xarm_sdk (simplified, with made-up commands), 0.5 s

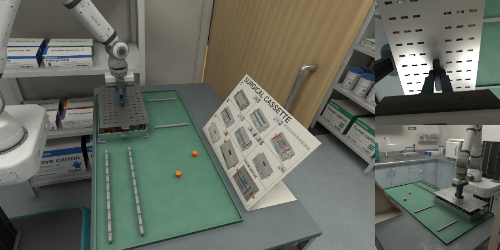R 463 180 94, 1 0 -100, 100 1 1, 14. Base. Camera 435 -720 640, 29 75 -60, 95 -29 10
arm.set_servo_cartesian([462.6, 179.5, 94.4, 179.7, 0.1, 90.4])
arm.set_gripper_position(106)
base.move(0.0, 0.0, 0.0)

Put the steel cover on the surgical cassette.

arm.set_servo_cartesian([453.5, 179.2, 82.8, 180.0, 0.2, 90.5])
arm.set_gripper_position(0)
base.move(-0.1, 0.0, 0.0)
